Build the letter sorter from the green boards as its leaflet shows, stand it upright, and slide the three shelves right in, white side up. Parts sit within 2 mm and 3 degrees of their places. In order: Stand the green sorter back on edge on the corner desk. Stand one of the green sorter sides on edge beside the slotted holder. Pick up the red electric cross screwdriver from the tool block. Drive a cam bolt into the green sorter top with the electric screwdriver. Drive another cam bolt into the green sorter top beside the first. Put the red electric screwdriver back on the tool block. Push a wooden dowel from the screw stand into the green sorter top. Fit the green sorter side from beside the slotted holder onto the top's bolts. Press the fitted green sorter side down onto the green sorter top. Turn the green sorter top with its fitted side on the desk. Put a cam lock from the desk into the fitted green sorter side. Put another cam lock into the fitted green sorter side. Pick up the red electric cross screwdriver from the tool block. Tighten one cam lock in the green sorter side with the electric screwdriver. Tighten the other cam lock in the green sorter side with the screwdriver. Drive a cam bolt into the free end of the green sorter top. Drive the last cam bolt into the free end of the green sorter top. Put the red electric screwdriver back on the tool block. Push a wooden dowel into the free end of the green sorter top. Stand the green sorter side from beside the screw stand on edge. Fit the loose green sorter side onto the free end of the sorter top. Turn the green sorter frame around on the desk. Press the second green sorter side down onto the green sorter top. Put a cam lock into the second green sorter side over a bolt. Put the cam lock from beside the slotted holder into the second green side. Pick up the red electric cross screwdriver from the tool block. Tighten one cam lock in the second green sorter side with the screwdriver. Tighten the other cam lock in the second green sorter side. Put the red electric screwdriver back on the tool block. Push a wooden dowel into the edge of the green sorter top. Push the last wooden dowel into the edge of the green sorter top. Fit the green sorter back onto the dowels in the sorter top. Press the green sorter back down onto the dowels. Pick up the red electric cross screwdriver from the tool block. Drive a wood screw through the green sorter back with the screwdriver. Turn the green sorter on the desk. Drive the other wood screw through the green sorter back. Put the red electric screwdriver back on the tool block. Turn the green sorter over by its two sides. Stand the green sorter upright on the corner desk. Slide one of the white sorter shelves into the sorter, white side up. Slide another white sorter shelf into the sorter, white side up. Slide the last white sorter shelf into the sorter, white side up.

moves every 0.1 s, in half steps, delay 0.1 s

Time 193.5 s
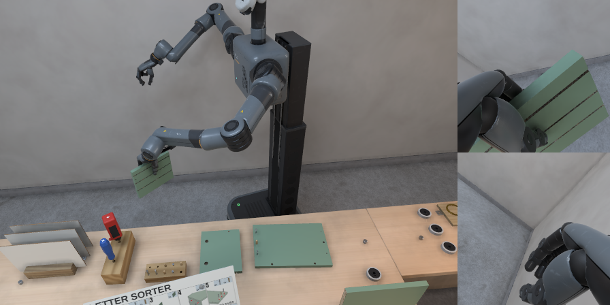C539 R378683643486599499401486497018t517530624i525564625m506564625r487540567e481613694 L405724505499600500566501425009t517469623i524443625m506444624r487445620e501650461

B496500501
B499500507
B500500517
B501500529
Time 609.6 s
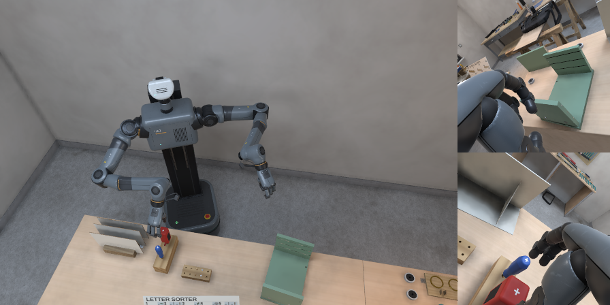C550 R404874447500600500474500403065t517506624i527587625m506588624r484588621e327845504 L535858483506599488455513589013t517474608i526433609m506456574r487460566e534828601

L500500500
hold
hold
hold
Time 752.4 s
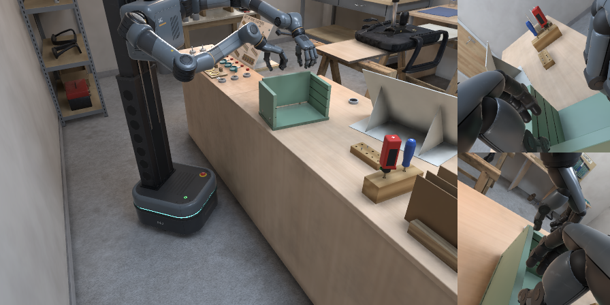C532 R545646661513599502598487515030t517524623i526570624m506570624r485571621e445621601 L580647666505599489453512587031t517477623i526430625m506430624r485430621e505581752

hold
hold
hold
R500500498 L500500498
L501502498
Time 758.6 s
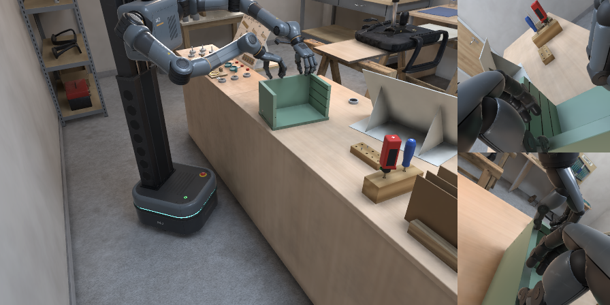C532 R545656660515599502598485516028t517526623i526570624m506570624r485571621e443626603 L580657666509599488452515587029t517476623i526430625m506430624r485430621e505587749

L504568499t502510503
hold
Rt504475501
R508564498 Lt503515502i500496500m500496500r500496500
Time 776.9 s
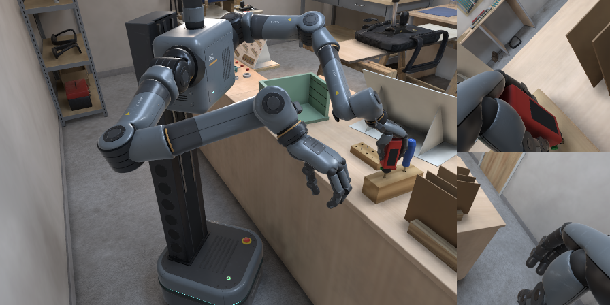C532 R541624398510599493578488439031t517523623i526570624m506570624r485571621e430606423 L617666490500600500402499482036t516478623i526428625m506423625r486434621e564581565

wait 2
L500490500
L500472500
L500446500
L499422502
L497406505500502502500e500448518
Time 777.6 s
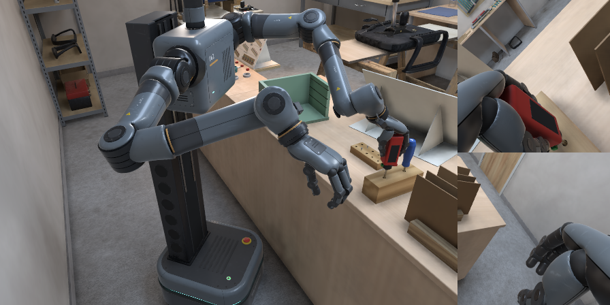C532 R542624398510599493578488439031t517523623i526570624m506570624r485571621e430606423 L617658490499600500402499482036t516478623i526428625m506423625r486434621e565576567

L497402511500508508500e501444529
L491404523500518518500e502444549
L487404540501530529500e504450567
L484410553500542533500e504460581
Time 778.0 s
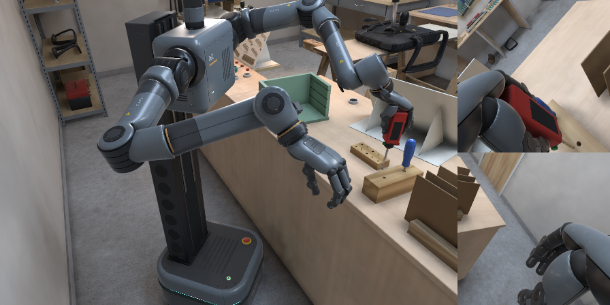C532 R541624398510599493578488439031t517523623i526570624m506570624r485571621e430606423 L615638493490599500401490492036t516478623i526428625m506423625r486434621e565564578

L486428561496548534500e501474586
L488452567491552529500e501490588
L493478570487556522500e499506593
L498494575484556512500e495514594
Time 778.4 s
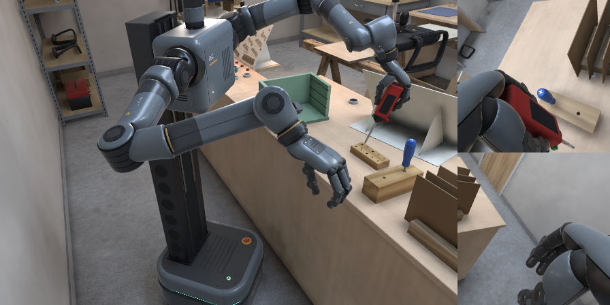C532 R541624398510599493578488439031t517523623i526570624m506570624r485571621e430606423 L611624507469595504409469529036t516478623i526428625m506423625r486434621e565561597

L504498581482556502500e487518598
L510498588480556495500e479518598
L513508594480552486500e470516596
L515526591483548480500
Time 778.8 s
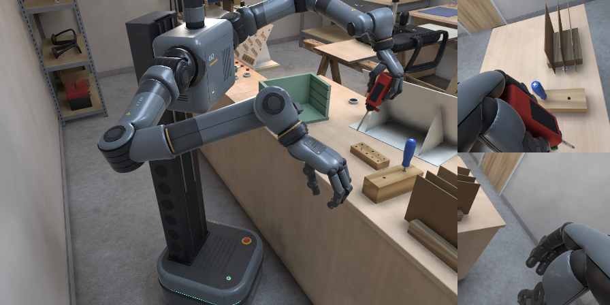C532 R542624398510599493578488439031t517523623i526570624m506570624r485571621e430606423 L613624525472596504430476567036t516478623i526428625m506423625r486434621e560564619

L515554585487544474500
L514576573492536475500t508456480
L511580559494528477500
L509568543495522481500
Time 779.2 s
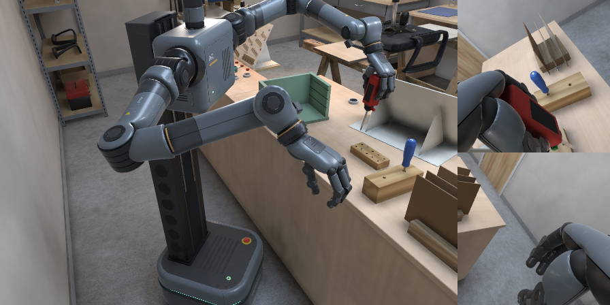C532 R541624398510599493578488439031t517523623i526570624m506570624r485571621e430606423 L616635540489599501449493586036t516478623i526428625m506423625r486434621e555569630

L503548530499514488500
L502526518500508492500
L500508508
L499500502
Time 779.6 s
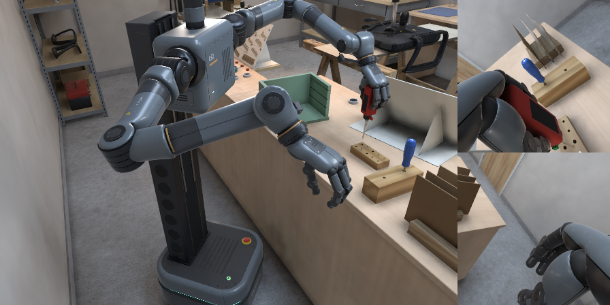C532 R542624398510599493578488439031t517523623i526570624m506570624r485571621e430606423 L618647548500600500460500592036t517478623i526428625m506424625r486434621e553573635

hold
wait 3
L498498499
hold
hold
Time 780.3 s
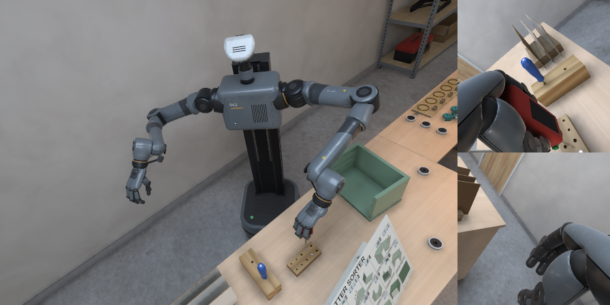C544 R365715419495599489459488410031t517523623i526570624m506570624r485571621e363697534 L528738381500600500580500561036t517478623i526428625m506424625r486434621e598664464

hold
L502508500
L504522500
L506528500498500502500
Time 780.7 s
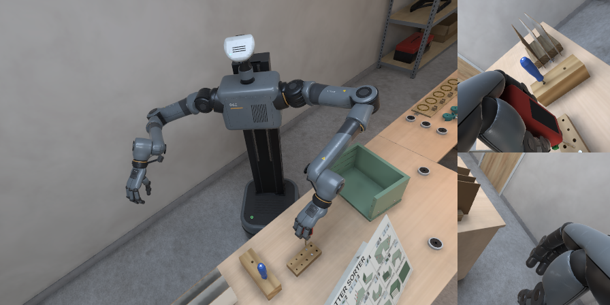C544 R365715420495599489459488410031t517523623i526570624m506570624r485571621e363697534 L528740381500600500579500561036t517478623i526428625m506424625r486434621e598665464

L506528500
L504524502e496504494
L500516502
L500506500t505456481m500519494
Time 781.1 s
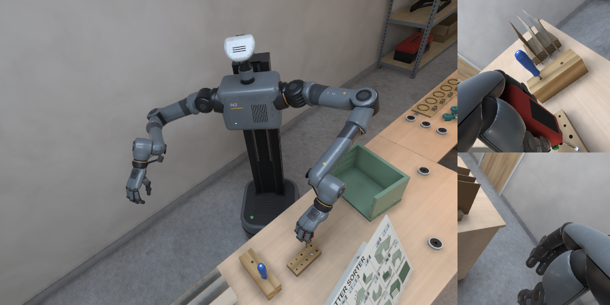C544 R365715419495599489459488410031t517523623i526570624m506570624r485571621e363697534 L529746381499600499580501561036t517478623i526428625m506424625r486434621e597667463

hold
hold
hold
L498498502
L498498504
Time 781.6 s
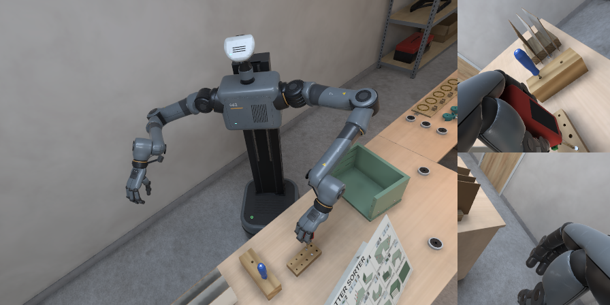C544 R365715419495599489459488410031t517523623i526570624m506570624r485571621e363697534 L529747381499600499579501561036t516478623i526428625m506423625r486434621e597667463

L498500504
L500502502
L500506502
L500506500
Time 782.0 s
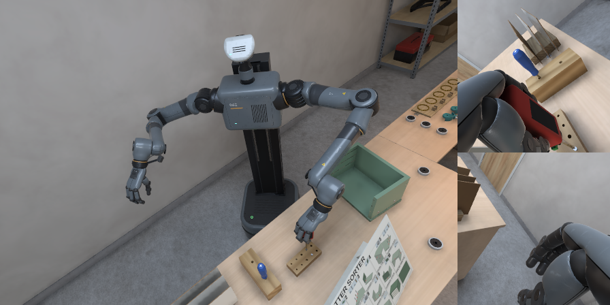C544 R365715419495599489459488410031t517523623i526570624m506570624r485571621e363697534 L529748381499600499579501561036t516478623i526428625m506423625r486434621e597667463

L500506500
L500506502
L500508502
L500498500
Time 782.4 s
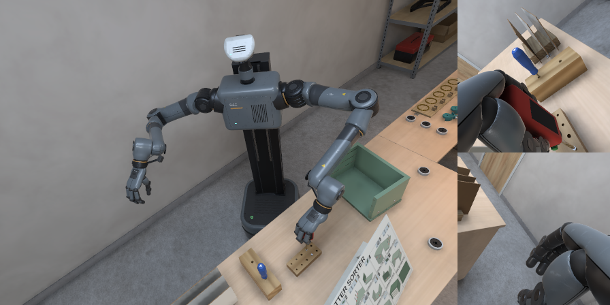C544 R365715420495599489459488410031t517523623i526570624m506570624r485571621e363697534 L529749381499600499579501561036t516478623i526428625m506423625r486434621e597668462

hold
L500498500
hold
hold
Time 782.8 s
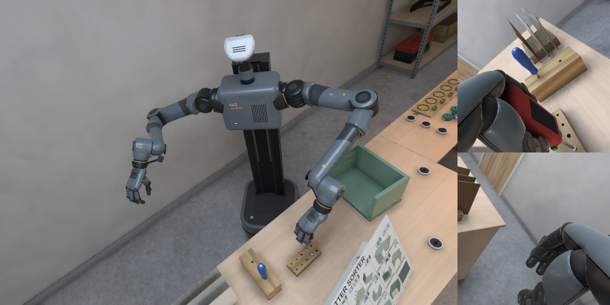C544 R365715419495599489459488410031t517523623i526570624m506570624r485571621e363697534 L529749381499600499579501561036t516478623i526428625m506423625r486434621e597668462

hold
L500502500t508456480
L500506500
L502508502
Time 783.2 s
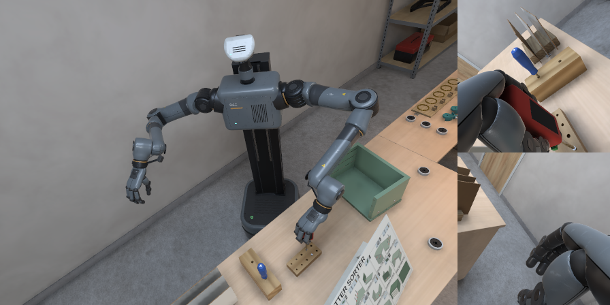C544 R365715420495599489459488410031t517523623i526570624m506570624r485571621e363697534 L529749381499600499579501561036t516478623i526428625m506423625r486434621e597668462

hold
hold
L500510502
hold
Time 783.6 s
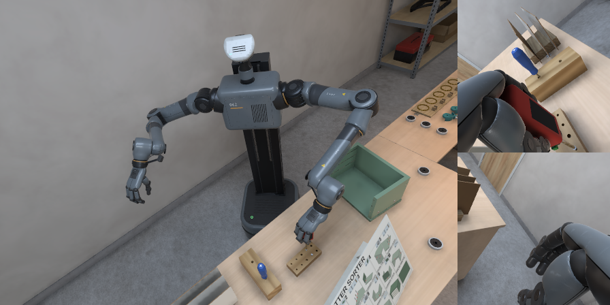C544 R365715420495599489459488410031t517523623i526570624m506570624r485571621e363697534 L529749381499600499579501561036t517478623i526428625m506423625r486434621e597668462

hold
hold
L502508502
L502498502
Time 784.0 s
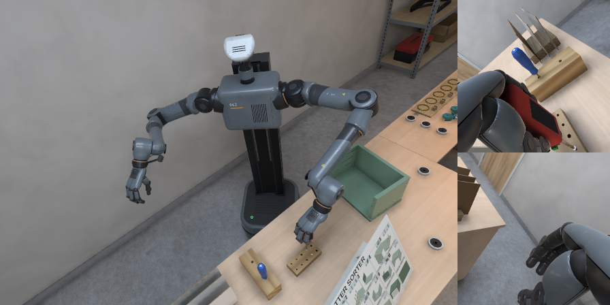C544 R365715420495599489459488410031t517523623i526570624m506570624r485571621e363697534 L529749381499600498580501561036t517478623i526428625m506423625r486434621e597668462

L502486502
L500470500
L498456500
L500448502
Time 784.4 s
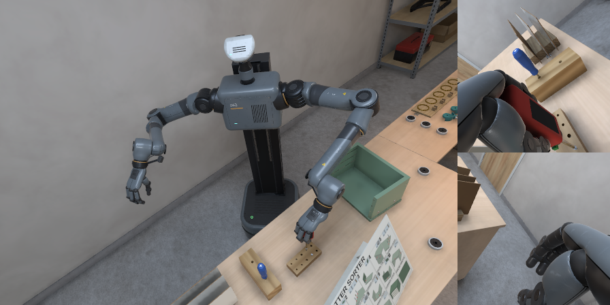C544 R365715419495599489459488410031t517523623i526570624m506570624r485571621e363697534 L529747381499600499580501561036t517478623i526428625m506424625r486434621e598667463

L500448502
L500466500
hold
hold
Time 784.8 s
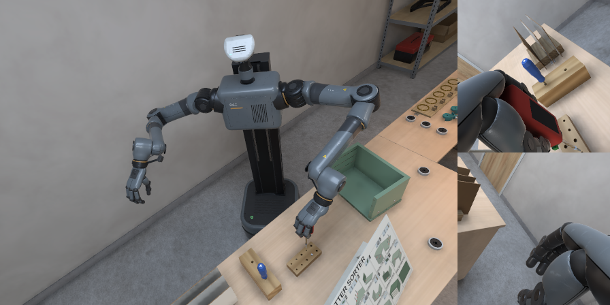C544 R365715420495599489459488410031t517523623i526570624m506570624r485571621e363697534 L529737381499600499579501561036t517478623i526428625m506424625r486434621e599664465

hold
L498476502
L498452502
L500422500
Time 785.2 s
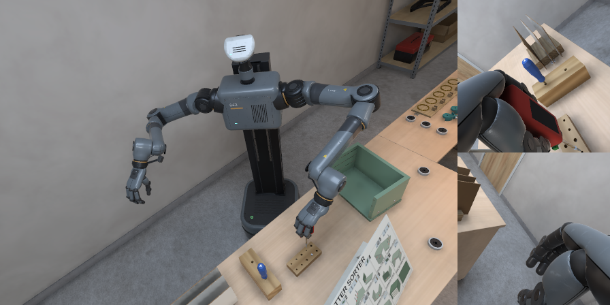C544 R365715419495599489459488410031t517523623i526570624m506570624r485571621e363697534 L529734381499600499580501561036t517478623i526428625m506424625r486434621e599663466

L500402502e502468514
L500386500e500464514
L500382500e498470510
L500386500t506456481e496474506
